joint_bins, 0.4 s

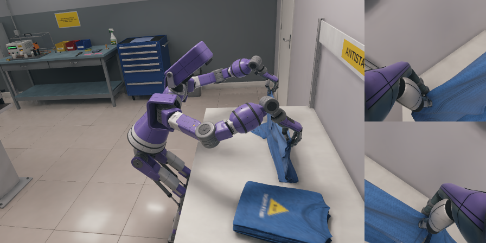R joints 115 45 -59 70 -118 79 -160, 681 -309 228, 0 0 -100, 100 -1 0, 0, tips 15 37 124, 21 51 126, 6 50 125, -12 47 122. L joints 112 48 -58 82 62 -82 28, 652 280 229, 0 0 -100, -100 0 0, 0, tips 15 -36 125, 22 -51 126, 3 -51 125, -13 -48 122. Torso joints 365. Base. Camera 466 -1424 939, -22 86 -46, 98 18 -11

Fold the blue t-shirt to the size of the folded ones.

131 125 128 122 129 128 124 0 128 128 128 128 128 128 128 128 128 128 128 128 131 125 128 122 128 127 125 0 128 128 128 128 128 128 128 128 128 128 128 128 128 128 128 128
